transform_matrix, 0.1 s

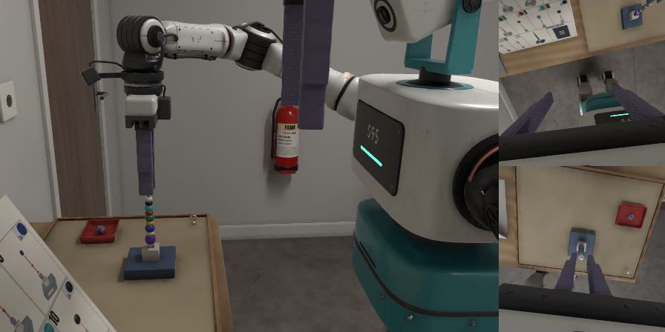R 499 -151 176, 1 0 -100, 7 -100 0, 23. L 278 126 370, 0 0 -100, 0 -100 0, 128. Base. Camera 361 628 453, -5 -95 -29, -100 5 2
right matrix: 0.998 0.069 0.008 0.499 0.069 -0.998 -0.002 -0.151 0.007 0.002 -1.000 0.176; gripper: 0.023
left matrix: 1.000 0.000 -0.001 0.278 0.000 -1.000 -0.001 0.126 -0.001 0.001 -1.000 0.370; gripper: 0.128
base: 0.000 0.000 0.000

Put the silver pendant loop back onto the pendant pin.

right matrix: 0.998 0.070 0.007 0.497 0.070 -0.998 0.000 -0.155 0.007 0.001 -1.000 0.191
